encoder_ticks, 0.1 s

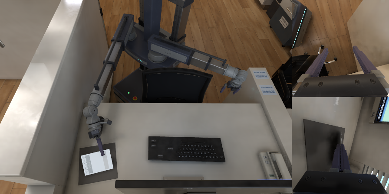R joints -34 184 215 38 -43 46, 800 458 823, 37 76 -54, 29 46 84, 0. L joints 106 99 88 -10 -90 -72, -151 725 716, -16 -5 -99, -56 83 5, 80. Torso joints 462. Camera 814 791 1782, -39 -37 -84, -71 71 1
1662,184,215,2482,1557,2573,0,3255,99,88,1939,1024,1232,80,462

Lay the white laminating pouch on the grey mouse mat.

1659,186,216,2466,1564,2591,0,3255,99,88,1939,1024,1232,80,462
